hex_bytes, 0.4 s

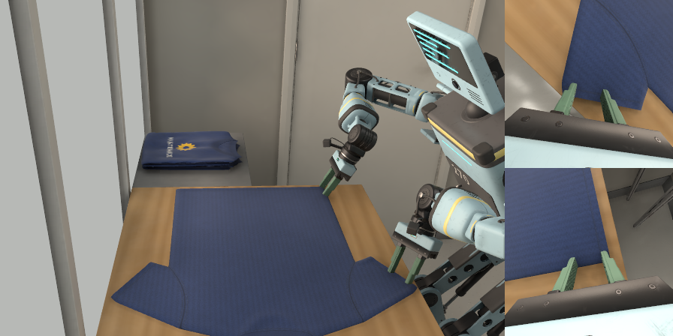R 266 853 1557, -49 87 -5, -9 0 100, 45. L 406 851 1107, -34 90 -26, -61 0 79, 45. Base. Camera 874, 1 45 89, 100 -3 0

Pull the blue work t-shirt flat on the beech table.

7DC80483F8008008009757E27FF844800800800975800800800
